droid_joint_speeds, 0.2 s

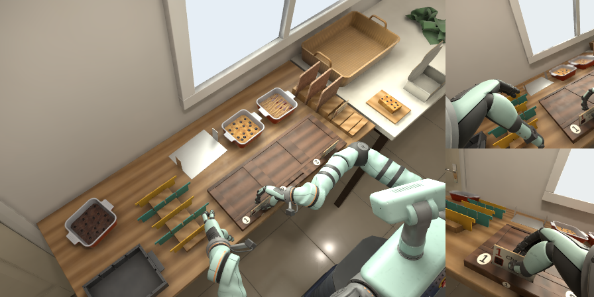R joints 109 21 -63 96 69 -96 140, 549 192 63, 13 53 -84, 99 -5 12, 14, tips 12 26 104, 17 53 106, 3 52 105. L joints 31 99 30 94 136 -89 54, 531 392 233, 16 -45 -88, -98 0 -17, 81, tips 13 10 103, 18 -89 104, 3 -89 105. Torso joints 88. Base. Camera 256 610 1217, 41 -34 -85, -64 -77 0

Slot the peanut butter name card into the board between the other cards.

[0.14, 0.03, 0.11, -0.04, 0.20, -0.09, -0.04, 0.71, -0.002, -0.026, 0.000, 0.004, 0.024, 0.000, 0.000, 0.022, 0.000, 0.00, 0.00, 0.01, 0.00, 0.00, -0.01, 0.00, 0.00, 0.000, 0.000, 0.000, 0.000, 0.000, 0.000, 0.000, 0.000, 0.000, 0.000, 0.000, 0.000, 0.00]
